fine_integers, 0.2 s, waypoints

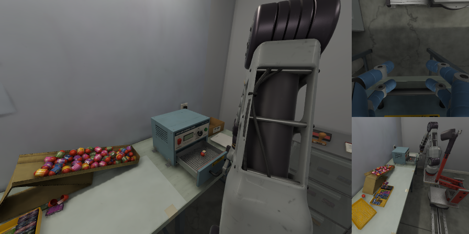R 508 -391 89, 0 1 -100, -1 100 1, 54, tips 19 -35 146, 18 35 147, -18 35 147, -18 -35 146. Base. Camera 309 133 591, 72 -57 -38, -62 -78 0
50774,-39092,8884,112,-31386,-113,5379,1861,-3507,14634,1842,3472,14656,-1842,3494,14669,-1842,-3458,14649,0,0,0

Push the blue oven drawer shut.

50983,-39104,6999,107,-31378,-66,5408,1861,-3490,14624,1842,3411,14658,-1842,3525,14673,-1842,-3518,14650,3,14,-1
